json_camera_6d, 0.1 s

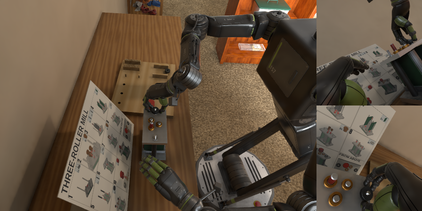R -12 16 900, -5 66 75, -93 -30 20, 26, tips 13 25 124, 25 69 125, 5 64 123, -10 43 56, -22 42 51. L -8 223 784, -57 -7 82, 44 82 37, 96, tips 15 12 123, 21 -106 124, 4 -106 125, -13 -107 122, -28 -104 102. Base. Camera 839, 5 -67 -74
{"right": {"position": [-0.012, 0.016, 0.900], "rotation": [-0.360, 0.688, -0.629, -0.931, -0.301, 0.204], "gripper": 0.026, "thumb": [0.013, 0.025, 0.124], "index": [0.025, 0.069, 0.125], "middle": [0.005, 0.064, 0.123], "ring": [-0.010, 0.043, 0.056], "little": [-0.022, 0.042, 0.051]}, "left": {"position": [-0.008, 0.223, 0.784], "rotation": [0.694, -0.573, 0.437, 0.440, 0.817, 0.372], "gripper": 0.096, "thumb": [0.015, 0.012, 0.123], "index": [0.021, -0.106, 0.124], "middle": [0.004, -0.106, 0.125], "ring": [-0.013, -0.107, 0.122], "little": [-0.028, -0.104, 0.102]}, "base": [0.000, 0.000, 0.000]}

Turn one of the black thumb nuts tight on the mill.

{"right": {"position": [-0.012, 0.014, 0.900], "rotation": [0.093, 0.747, -0.658, -0.994, 0.032, -0.104], "gripper": 0.026, "thumb": [0.013, 0.026, 0.123], "index": [0.025, 0.069, 0.125], "middle": [0.005, 0.064, 0.123], "ring": [-0.010, 0.042, 0.056], "little": [-0.021, 0.041, 0.051]}, "left": {"position": [-0.008, 0.221, 0.785], "rotation": [0.694, -0.572, 0.437, 0.441, 0.818, 0.371], "gripper": 0.096, "thumb": [0.015, 0.012, 0.123], "index": [0.021, -0.106, 0.124], "middle": [0.004, -0.106, 0.125], "ring": [-0.013, -0.107, 0.122], "little": [-0.028, -0.104, 0.102]}, "base": [0.000, 0.000, 0.000]}
